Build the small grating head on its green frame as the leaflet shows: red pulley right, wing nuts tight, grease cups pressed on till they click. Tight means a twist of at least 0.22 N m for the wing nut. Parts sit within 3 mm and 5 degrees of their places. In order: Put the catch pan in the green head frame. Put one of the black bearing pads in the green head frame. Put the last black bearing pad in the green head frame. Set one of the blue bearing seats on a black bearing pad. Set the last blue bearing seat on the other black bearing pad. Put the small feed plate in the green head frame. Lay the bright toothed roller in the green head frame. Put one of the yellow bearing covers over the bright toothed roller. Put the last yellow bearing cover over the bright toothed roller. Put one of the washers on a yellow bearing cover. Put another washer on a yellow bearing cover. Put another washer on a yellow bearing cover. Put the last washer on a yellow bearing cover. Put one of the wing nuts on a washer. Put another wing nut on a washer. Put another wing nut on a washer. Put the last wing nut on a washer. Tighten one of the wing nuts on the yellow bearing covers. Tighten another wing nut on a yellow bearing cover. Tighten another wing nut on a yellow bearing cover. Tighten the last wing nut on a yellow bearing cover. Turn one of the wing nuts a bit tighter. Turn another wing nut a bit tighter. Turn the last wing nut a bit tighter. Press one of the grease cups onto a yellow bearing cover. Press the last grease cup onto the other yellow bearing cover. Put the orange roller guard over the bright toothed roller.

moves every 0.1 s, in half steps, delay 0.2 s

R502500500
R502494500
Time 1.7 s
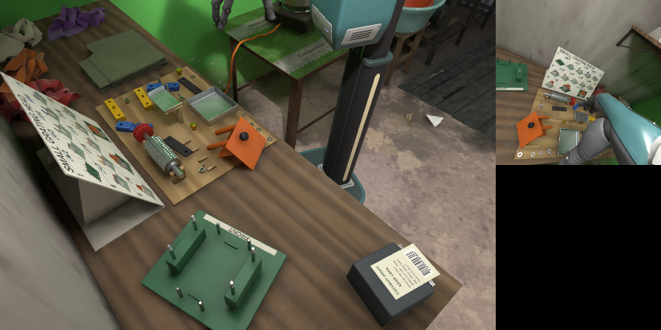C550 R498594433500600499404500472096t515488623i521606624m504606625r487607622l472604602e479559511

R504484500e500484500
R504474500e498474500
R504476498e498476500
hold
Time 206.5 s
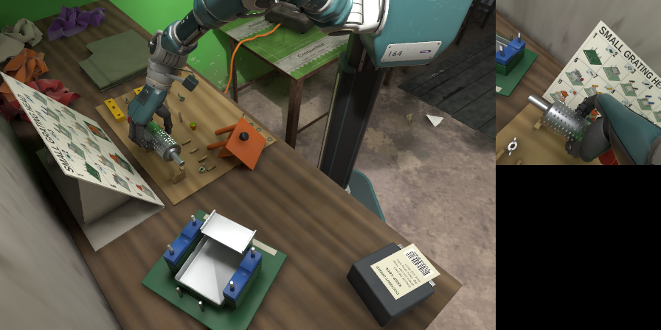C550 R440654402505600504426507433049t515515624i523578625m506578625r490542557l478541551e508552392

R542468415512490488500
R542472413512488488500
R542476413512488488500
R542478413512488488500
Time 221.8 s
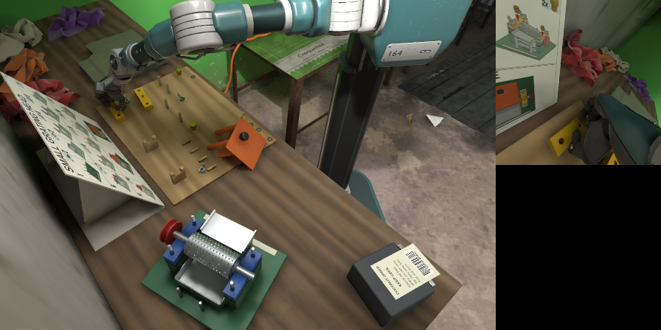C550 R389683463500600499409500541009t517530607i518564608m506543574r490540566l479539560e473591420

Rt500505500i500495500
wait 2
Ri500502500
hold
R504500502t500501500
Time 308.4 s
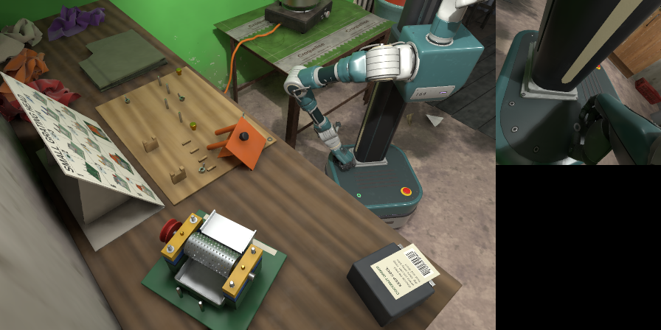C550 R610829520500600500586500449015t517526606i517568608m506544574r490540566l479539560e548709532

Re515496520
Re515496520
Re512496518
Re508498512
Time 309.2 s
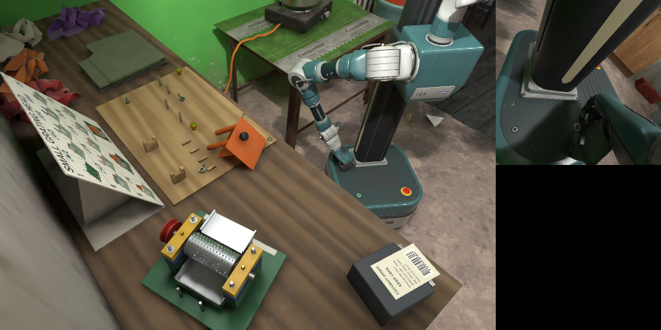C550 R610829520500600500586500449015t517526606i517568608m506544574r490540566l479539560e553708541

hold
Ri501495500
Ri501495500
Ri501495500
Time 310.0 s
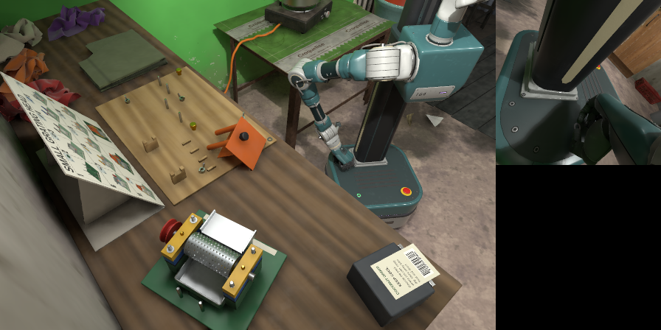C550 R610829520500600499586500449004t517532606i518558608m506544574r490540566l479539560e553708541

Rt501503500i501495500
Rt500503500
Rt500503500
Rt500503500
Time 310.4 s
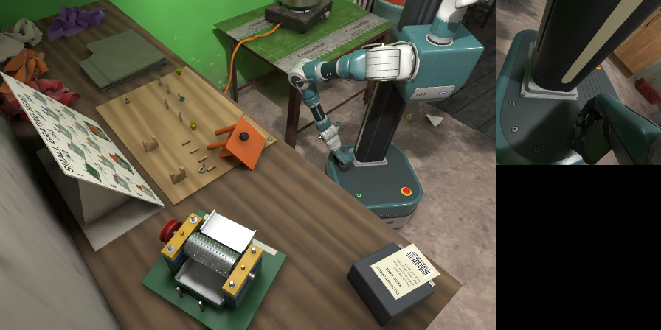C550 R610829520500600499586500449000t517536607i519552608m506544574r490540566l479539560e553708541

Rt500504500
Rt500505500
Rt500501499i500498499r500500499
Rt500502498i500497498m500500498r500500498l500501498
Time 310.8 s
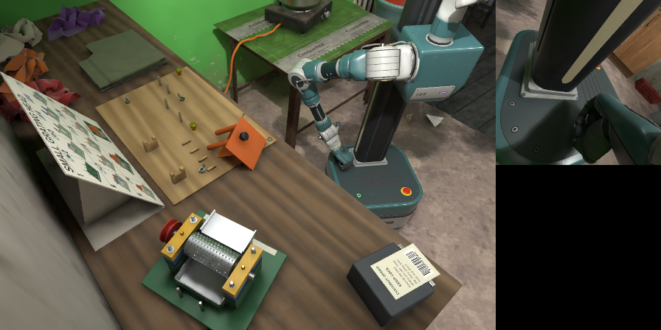C550 R610829520500600499586500449000t517539607i519552608m506544574r490540566l479539560e553708541

R500494500t501502498m500500497r500500497
R498468498500502500500m500500497r500500497l501500497
R494442496500504500500m500500497r500500497l501500498e466456499
R486430496502508500500m500500497r500501498l500500498e452446485
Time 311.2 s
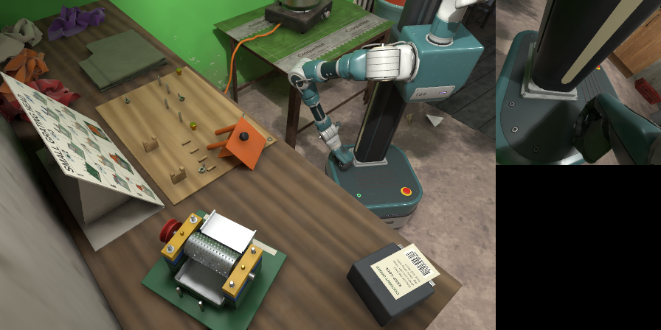C550 R610828520500600499586500449000t517540606i519551608m507544572r490540564l478540558e553707541

R480426495502512500500m500500497r500501498e445440475
R474422495500514500500e445438467
R462412491500516500500e433430444
R450400485500518500500e422424408
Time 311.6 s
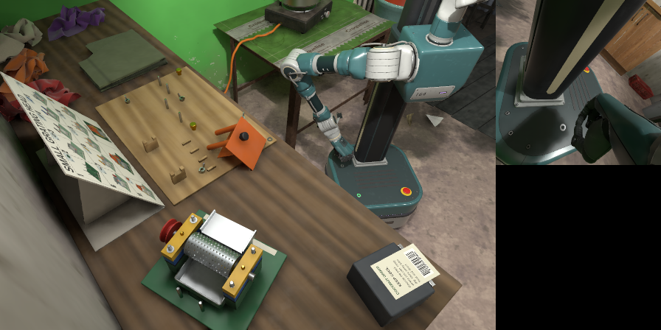C550 R607812519501600500582500443000t517540606i519551608m507544569r490541561l478540556e544696539

R442396481500520502500l501501499e419428368
R433396480500522502500e432436344
R427396480500522500500t500502499e452442333
R427396480500522500500e474444345
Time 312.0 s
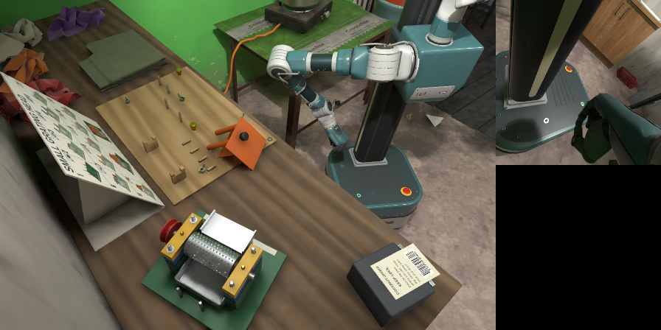C550 R596791516500600500574500433000t517540606i519551608m507544568r490541561l478540555e529680521

R427398478500522502500
R431400480498522502500
R440402482498520500500i501498499
R450406481498518500500
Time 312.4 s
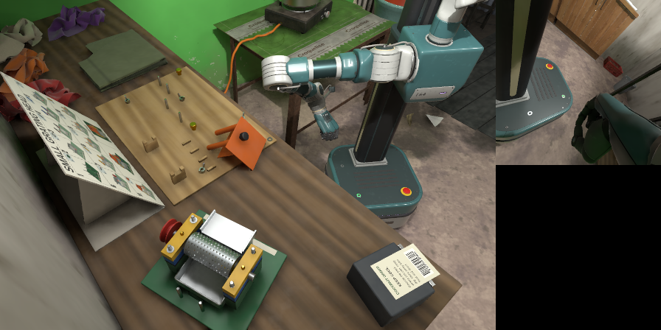C550 R580769512500600501563501422000t517540606i519551608m507544568r490541561l479541555e522668487

R460412483t501501499
R470424487
R484454492
R498482498t500502499i500499499
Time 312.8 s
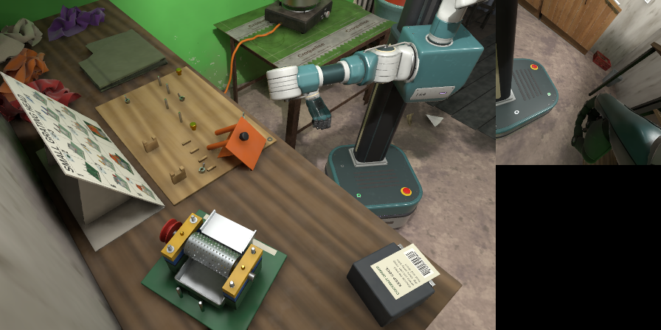C550 R569749509500600500555501416000t517539606i520551608m507544568r490541561l479541555e526661466

hold
hold
hold
hold
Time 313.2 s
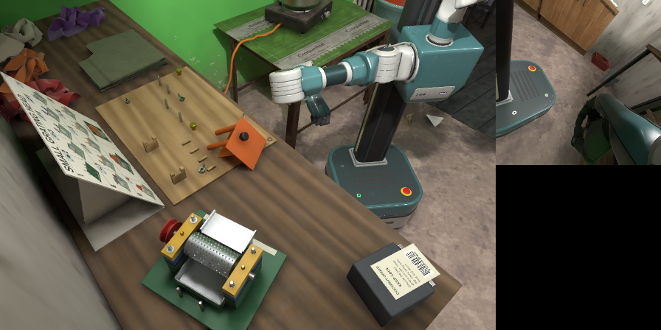C550 R568745508500600500555500416000t517539606i520551608m507544568r490541561l479541555e527660461

hold
hold
R502500502i500498499
hold
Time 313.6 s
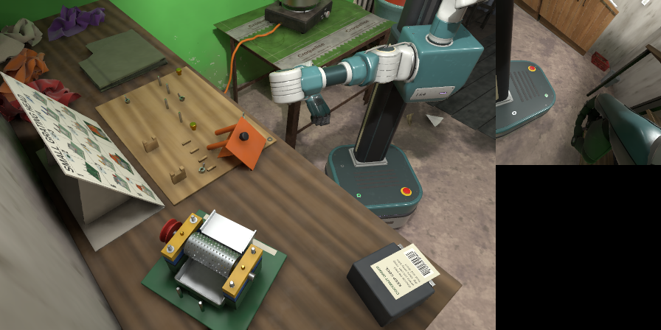C550 R568745508500600500555500416000t517539606i520551608m507544568r490541561l479541555e527660461

hold
hold
Rt500501500i500500501
Rt501493508i498511511m499499511
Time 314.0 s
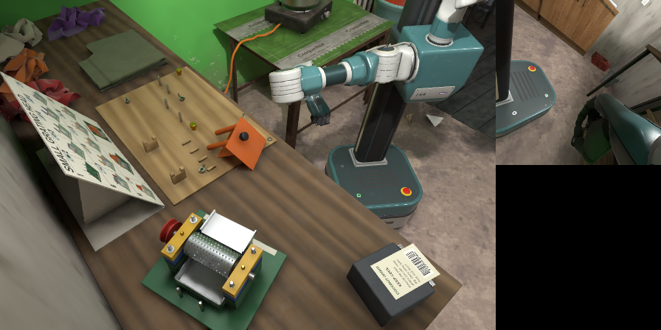C550 R568745508500600500555500416000t517539606i520551608m507544568r490541561l479541555e527660461

Rt500475518i497533519m498507534r500500501l501499501
Rt499456517i501549515m499542554r500500502l501499502
Rt498460510i504538506m498556546l500499504
Rt499474501i506523498m501549523r500500502l500499504
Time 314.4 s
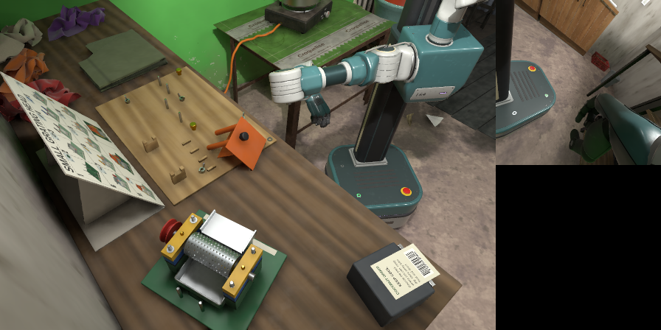C550 R568745508500600500555500416018t518525619i517572624m506544591r490541561l479540555e527660461

Rt499488498i505509498m502524503r500500502l500500502
Rt499494498m502514499r500500502l500500501
Rr500500502
Ri500501500
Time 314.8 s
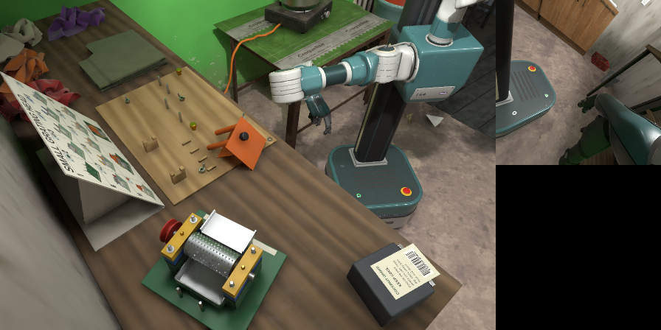C550 R568745508500600500555500416096t516491624i523605625m506598626r490541564l479539559e527660461

Rr500499501
hold
R498492498t500508502i500497501m500497500
R492464496t500514501i500491501m500491500
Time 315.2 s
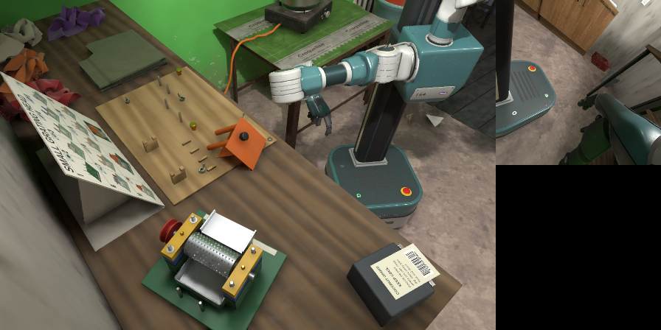C550 R568745508500600500555500416096t515488623i524606624m506606625r490540566l478539559e527660461

R484436492500502500500t500516501i500486501m500488500
R478420491500508500500t500512500i500488500m500488500
R476414489500512500500t499511500i500489500m500488500
R476408487500516500500t499513500i500489500m500488500e519468472
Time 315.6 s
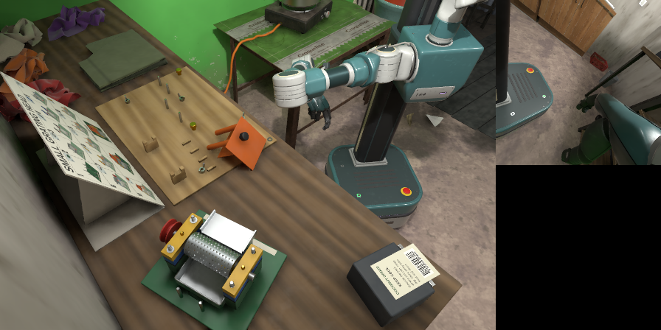C550 R566736507500600500554500416078t516503624i524594626m506596625r490540566l478539559e529659456

R474404487498518500500t500514500i500488500m500488500e515448480
R472398485498518500500t500511500i500489500m500488500e520438485
R468396483500520500500t500507500i500489500m500488500e528428481
R465394479500520500500t500501500i500498500m500498500e538414481
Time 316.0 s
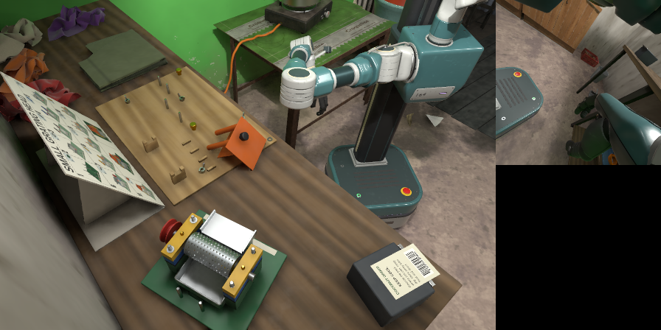C550 R560716505501600500543500410049t515517624i524580626m506582626r490540566l478539559e534653449

R461390479498522500500t501507499i500496499m500497499r500500497l501500498e548396483
R457388475498522500500t500501500i500498500m500497500r500501500l501500500e566378490
R453388473498522500500t500502500i500496500e582374494
R447388469500522500500t500498500i500499500m500499500r500500502e590382500
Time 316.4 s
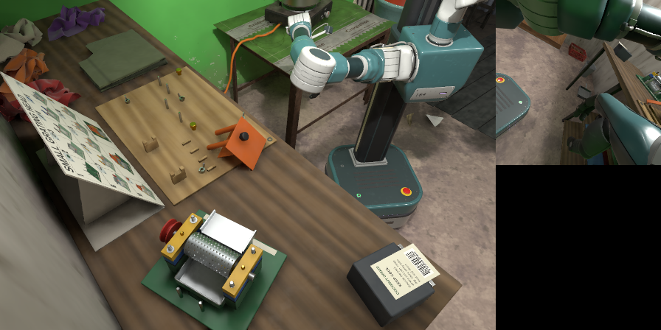C550 R552693500501600500529500404036t515523624i524574625m506575625r490540565l479539558e542635445

R441392465500524500500t500499500m500499500l500500501e590398506
R435398460500524502500e588412516
R429402456498522502500e583422526
R421408452498522500500e571432538
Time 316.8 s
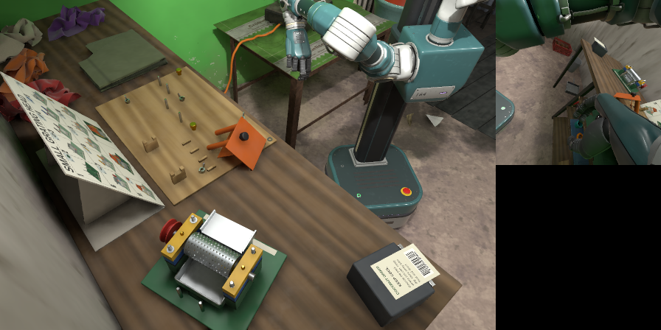C550 R539669493501600500513500401034t515523624i524571625m506572625r490540566l479539559e560610444

R415418448500524500500e557442547
R407430444500524502500e535458543
R402440438498524504500e505480532
R396454435498524502500e476504513
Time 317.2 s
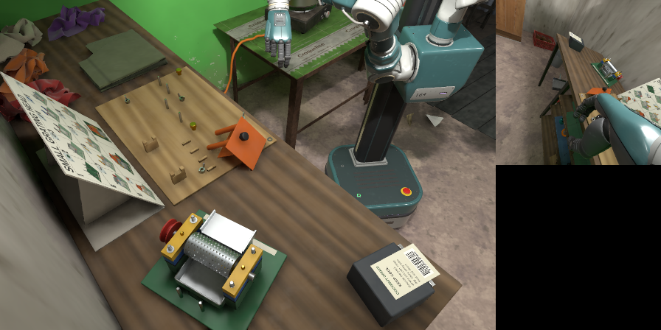C550 R522650482501600501496501400034t515522624i524572625m506571625r490540566l479539560e576595451

R394468435500522502500
R394484435500522502500
R396498435498522502500
R396512437498522502500
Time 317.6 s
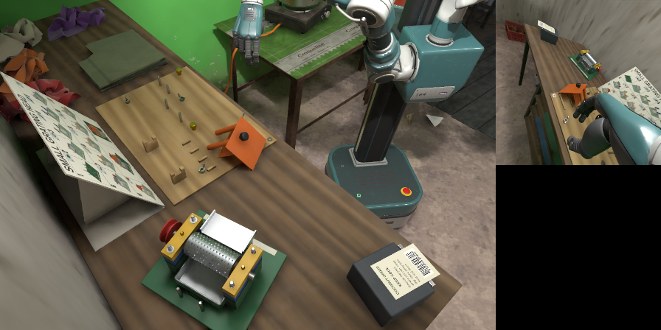C550 R500641468501600501479501402034t515522624i524572625m506571625r490540566l479539560e573595455

R400524439500522502500
R407538444500520502500
R413548448498520502500
R421558454498518502500
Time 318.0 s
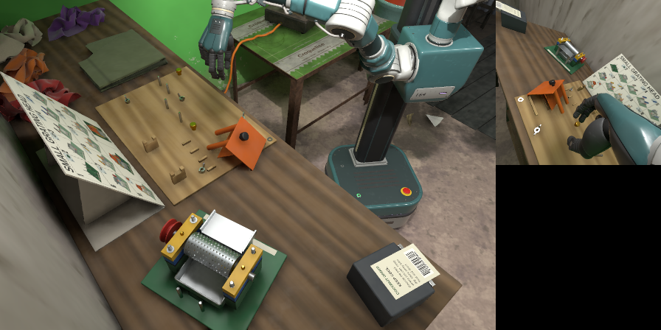C550 R478643454501600501464501407034t515522624i524572625m506571625r490540566l479539560e561603454

R431564460500514502500
R441572467500508502500
R453578475
R470582485
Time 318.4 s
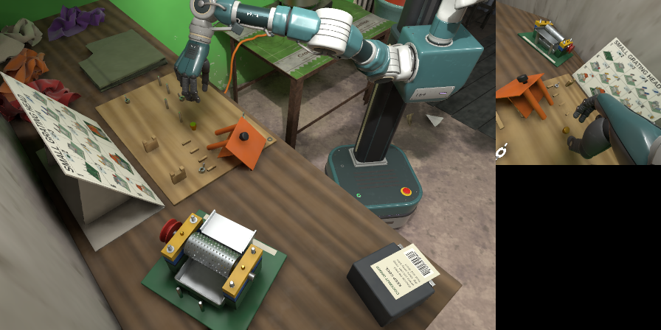C550 R462655444501600501453501412034t515522624i524572625m506571625r490540566l479539560e551613453

R484574492
R494544500
hold
hold
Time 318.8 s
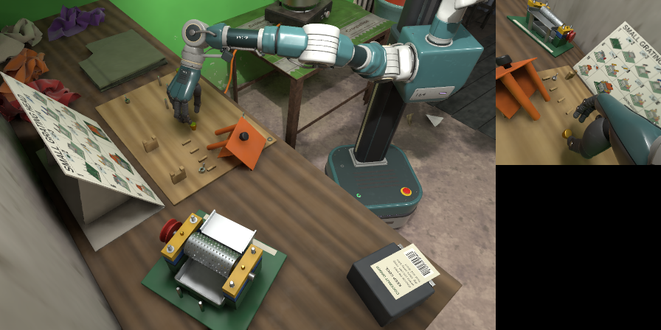C550 R456671441500600500453500412034t515522624i524572625m506571625r490540566l479539560e545621451

hold
R502514504500502500500
R502528506
R502532506
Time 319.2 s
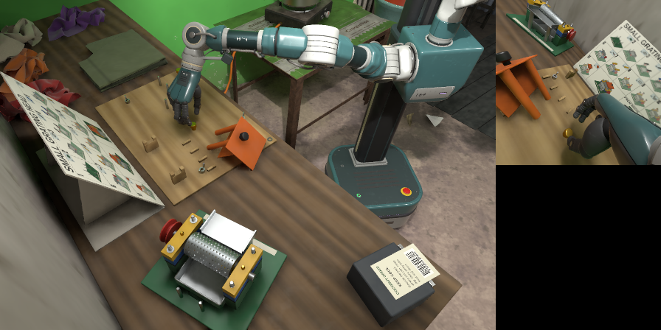C550 R456671441500600500453500412034t515522624i524572625m506571625r490540566l479539560e545622451

R502528506500502502500
R504524506
R504516502
R502508502
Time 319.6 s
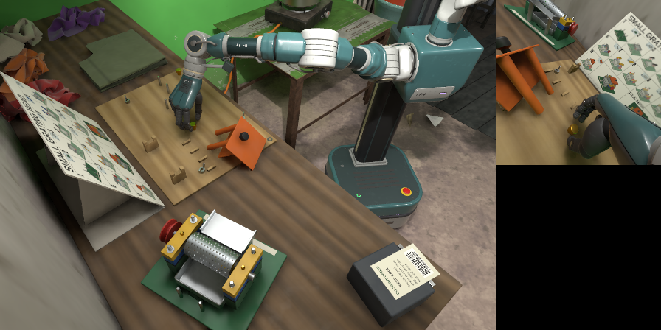C550 R456678442500600500451500413034t515522624i524572625m506571625r490540566l479539560e545623450

hold
hold
hold
hold
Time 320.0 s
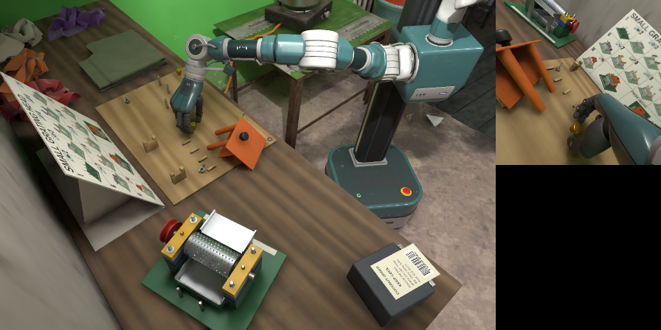C550 R456680442499600500451500413034t515522624i524572625m506571625r490540566l479539560e545624449

hold
R502496502
hold
hold
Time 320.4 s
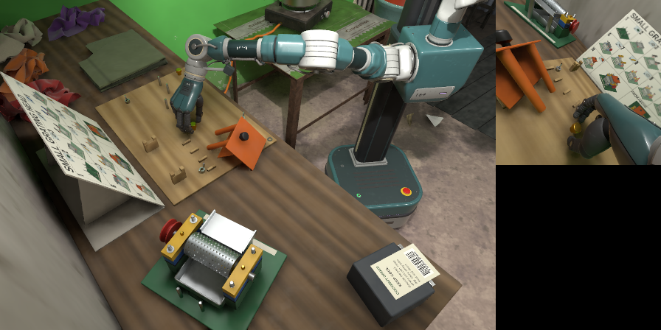C550 R456680442499600500451500413034t515522624i524572625m506571625r490540566l479539560e545624449

hold
Rt500504500i500496500m500495500
hold
Rt500504500i500496500m500495500
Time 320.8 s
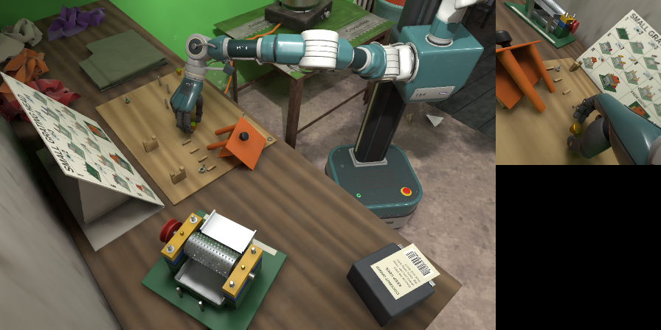C550 R456680442499600500451500413034t515522624i524572625m506571625r490540566l479539560e545624449

Rt500504500i500496500m500495500
Rt500504500i500496500m500495500
Rt500504500i500496500m500495500
Rt500504500i500496500m500495500
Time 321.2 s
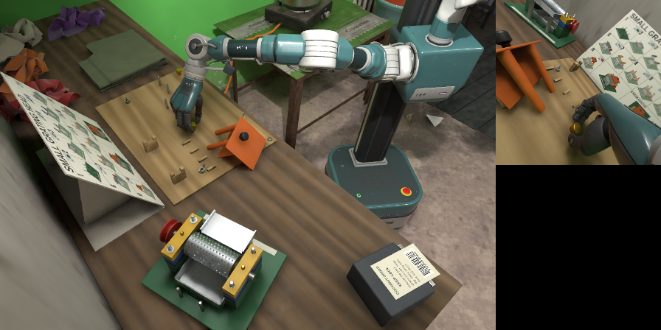C550 R456680442499600500451500413023t515528624i524566625m506564625r490540566l479539560e545624449

Rt500504500i500496500m500495500
Rt500499500i500496500m500500499
Ri500496500m500500499
Ri500496500
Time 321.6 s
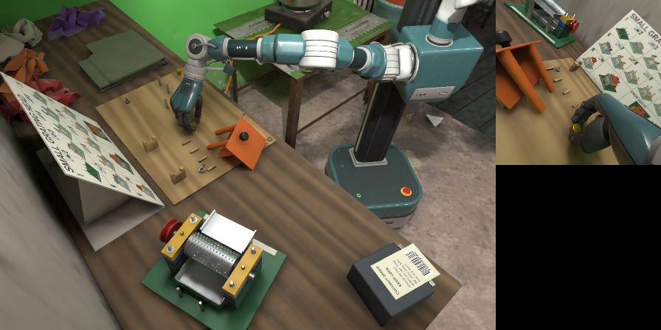C550 R456680442499600500451500413016t515530625i524561625m506560626r490540566l479539560e545624449

Ri500495500
Ri500495500
Rt500501500i500498500
Rt500506499i499499499m500498499r500500499l500500499
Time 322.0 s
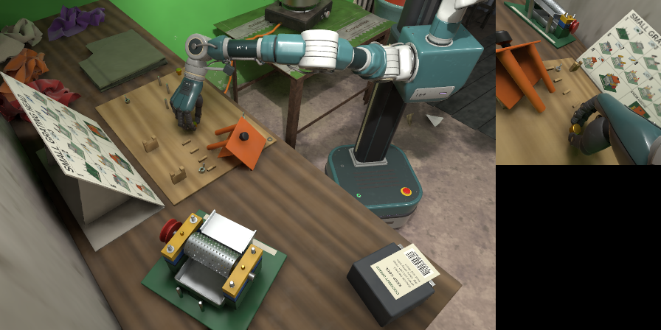C550 R456680442499600500451500413016t515529624i524557626m506561625r490540566l479539560e545624449

Rr500500497l500500498
Rt500506499i499498499l500500497
Rm500498500r500500497
Rt501506499i500497499m500497499r500500497l501500498
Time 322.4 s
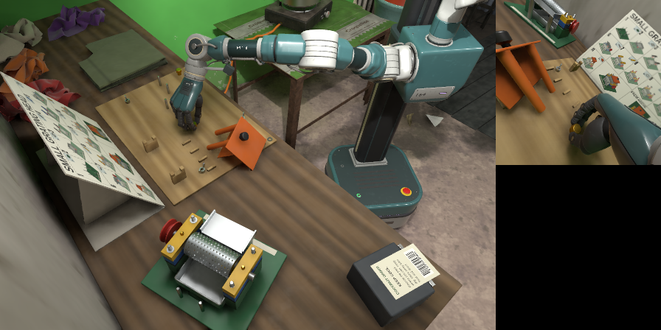C550 R456680442499600500451500413014t515530624i523557625m506560625r490540565l479539558e545624449

Ri500496499l501501498
Rr500501497l501501498
R502490502i499497499l500501498
R502476502
R506456502
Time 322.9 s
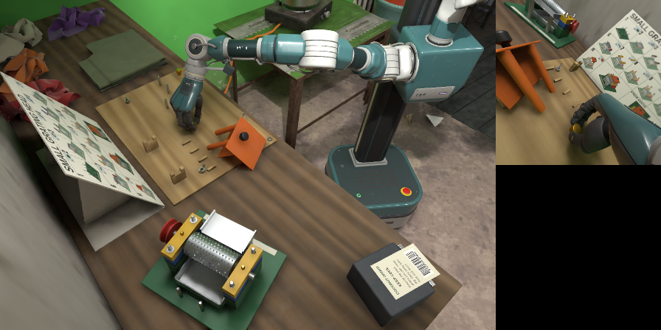C550 R456680442499600500451500413013t515531625i524556625m506560625r490540561l479540555e545624449

R510436506t500506498r499501499l500500499
R516422510498498500500
R524418515498496500500
R537418521500492500500
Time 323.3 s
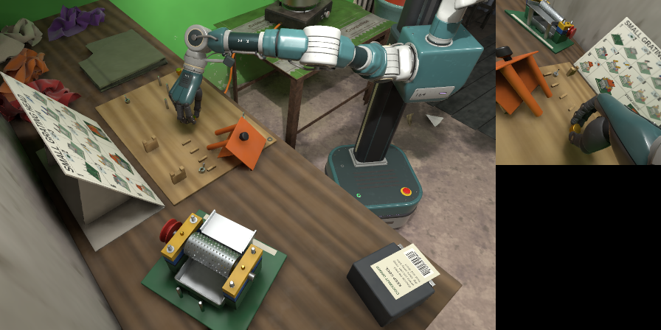C550 R456671442499600500451500413013t515531625i524556625m506560625r490541560l479540554e546621450

R547420525500488500500
R555422531500484500500
R563426536500482498500t501507499m500496499r500501499
R573436544500480498500t501508498i499496499r500501498l500501499
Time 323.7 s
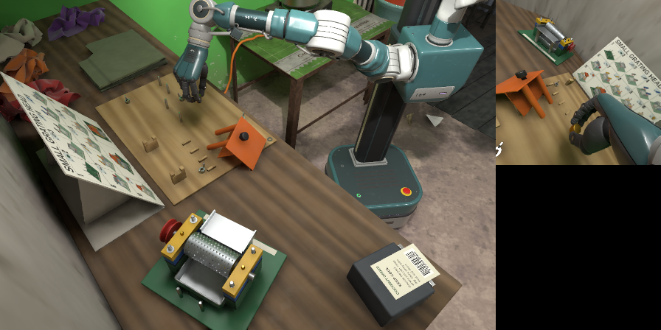C550 R463654446499600499456499410013t515531624i523556625m506560625r490542559l478540553e551613453

R581444550500480500500
R589458554500480500500r500501498l500501498
R597474558502480498500
R602494561502478498500
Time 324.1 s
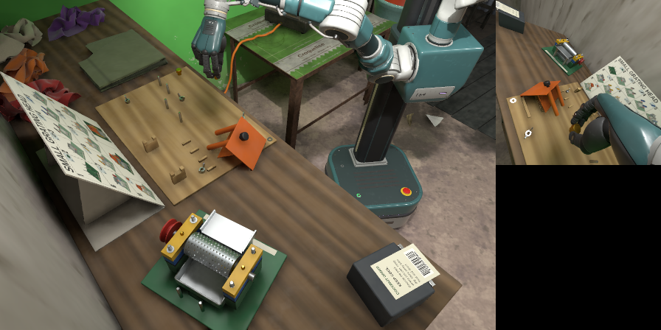C550 R478640455499600499469499405012t515531624i523556626m507560625r490542558l478541552e559603455

R604514561500478498500
R602534561500478498500
R598552560500478498500e534482503
R591570558502476498500e526486505
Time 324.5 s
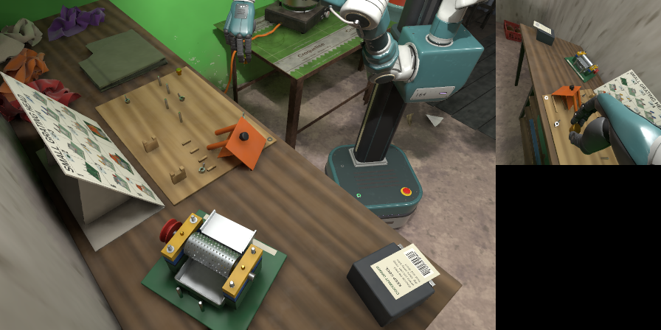C550 R499638467499600499484499401012t515531624i523556626m507560625r490543556l478542551e571596455

R587582554502476498500
R581592548502476498500
R575600546502476500500
R571606544502476500500
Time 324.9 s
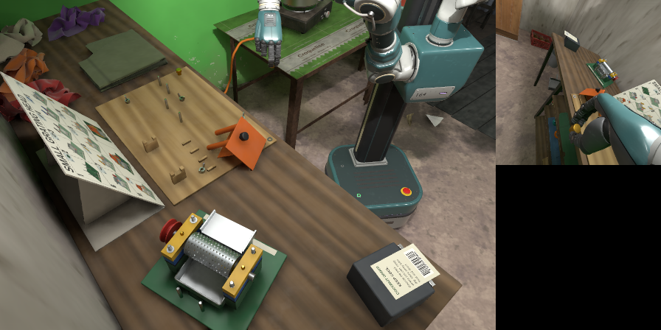C550 R519652479499600499501499400012t515531624i523556626m507560625r490543556l478542551e578592456

R569610540500476498500
R567612536500476498500m499495498r500500499e446522507
R563614534502476500500e426540496
R561616532502476500500e412558490
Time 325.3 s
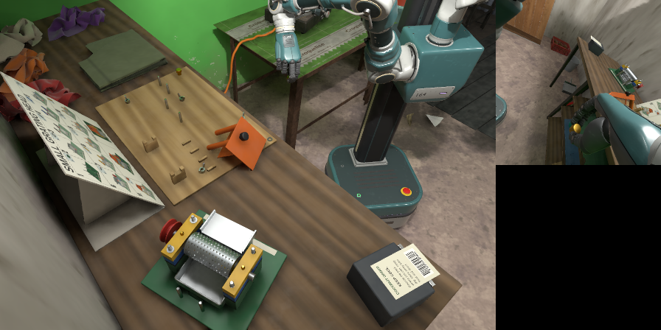C550 R534674489500600499518499402012t515531624i523556626m507560625r490543556l478542551e574592459

R561616530502476500500e406570496
R559616531502476500500e408572510
R559616529500476500500e410578520
R559616527500476500500e415586528
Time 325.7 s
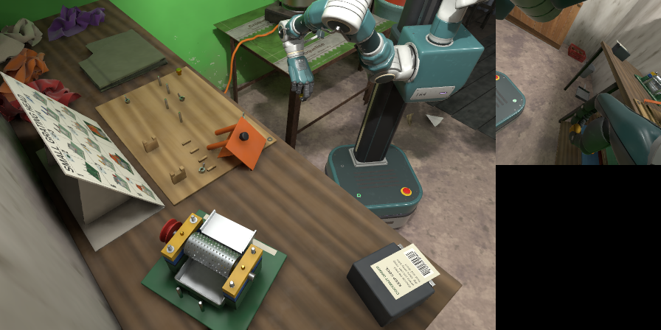C550 R547700496500600499535500406012t515531624i523556626m506559625r490543556l478542551e557603458

R559616527502476500500e419596530
R559612527502476500500e427594542
R561612524500476500500e435598546
R561610522500476502500e445606545
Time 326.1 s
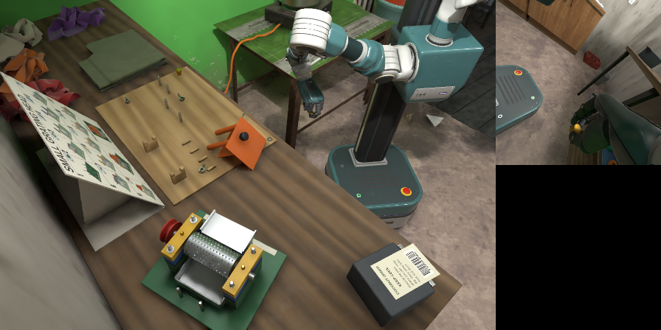C550 R560726501500600500551500414012t515531624i523556626m506559625r490543556l478542551e538621464

R563606522502478502500
R565602522500478500500
R565602522500478500500
R565598522500478500500
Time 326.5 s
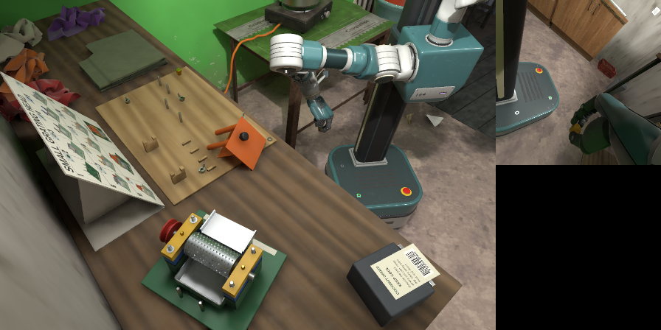C550 R572750507500600500565500424012t515531624i523556626m506559625r490543556l478542551e526644475

R567594520500478500500
R569590520502480500500
R569586520502480500500e509594550
R568582518500480500500e515588552
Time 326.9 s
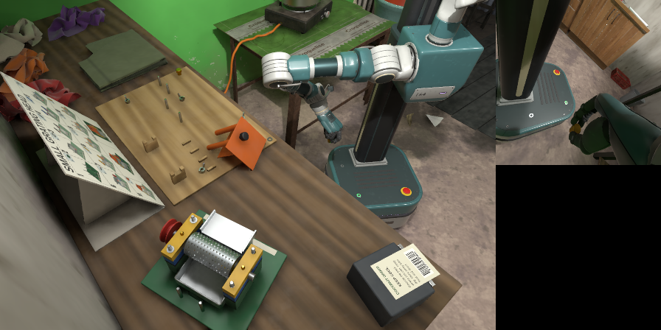C550 R587772511500600499577499436012t515531624i523556626m506559625r490543556l478542551e522667487

R567580520500482500500
R564580514500488500500t499508498
R558578517
R552576515502498500500
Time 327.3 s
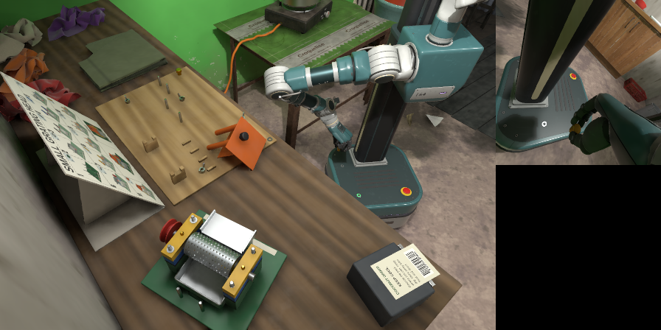C550 R601790515500600499585499448012t515531624i523556626m506559625r490543556l478542551e525688498

R546576513
R536576509e541560531
R524576505e539550535
R512558504
